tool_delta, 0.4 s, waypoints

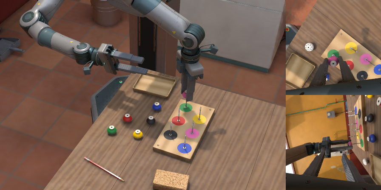R 2 1086 1413, 90 -10 -43, 21 95 21, 56. L 169 1164 1342, 0 100 0, 36 0 -93, 33. Camera 1250, 0 66 75, 100 0 0

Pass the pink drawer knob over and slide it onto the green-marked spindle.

R500500500 L500500532500500500485
